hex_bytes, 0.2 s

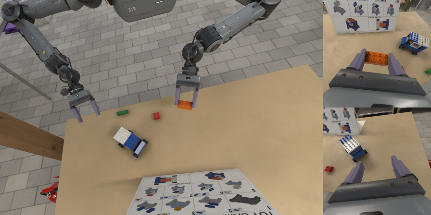R -454 646 330, 30 57 -76, -93 0 -37, 80. L 7 615 344, -21 59 -78, -97 0 26, 62. Camera 785, -14 87 47, 99 15 0

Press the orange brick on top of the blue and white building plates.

8008018008008008002768DDA0390A7737FC868701
